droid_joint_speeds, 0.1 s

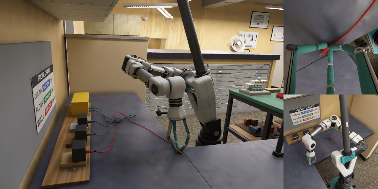R joints 128 -12 -94 98 -72 71 80, 310 274 751, -11 14 -98, -88 -47 3, 3, tips 0 -17 197, 2 1 198, -5 1 199. Torso joints 104. Base. Camera 624 1034 1223, -17 -95 -26, -99 16 3

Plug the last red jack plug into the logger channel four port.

[0.12, 0.03, 0.16, -0.02, 0.14, 0.13, -0.02, 0.80, 0.000, 0.000, 0.000, 0.000, 0.000, 0.000, 0.000, 0.000, 0.000, 0.000, 0.000, 0.000, 0.00]
